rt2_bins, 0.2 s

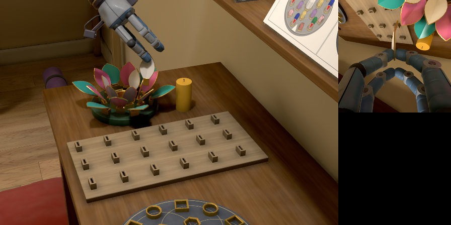R 618 -578 171, -55 -52 -65, 83 -37 -41, 0, tips 18 -6 146, 18 7 146, -18 6 147, -18 -6 147. Base. Camera -420 -248 678, 80 -29 -52, -34 -94 0

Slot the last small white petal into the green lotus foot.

0 157 141 126 125 114 174 255 128 128 128 128 128 128 128 128 128 128 128 128 128 128 128
